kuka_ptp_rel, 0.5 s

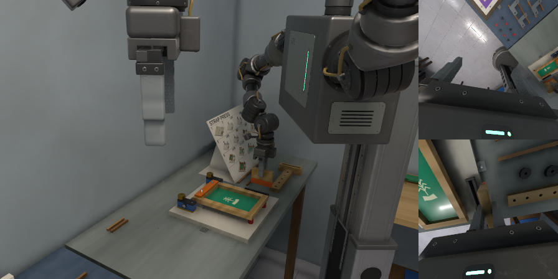R joints 36 67 -109 137 -38 -60 -17, 131 -341 106, 1 1 -100, -52 -85 -1, 17. L joints -15 139 16 105 -69 43 127, 427 477 587, 0 0 -100, 0 -100 0, 110. Torso joints 931. Base. Camera 381 856 703, -3 -93 -36, -100 2 2

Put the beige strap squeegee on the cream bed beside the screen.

R: PTP_REL {A1 7.92, A2 -10.08, A3 -3.68, A4 -0.03, A5 -15.59, A6 0.55, A7 21.62}
R: GRIP(0.1)
L: PTP_REL {A1 0.12, A2 0.03, A3 0.11, A4 0.21, A5 -0.03, A6 0.00, A7 0.21}
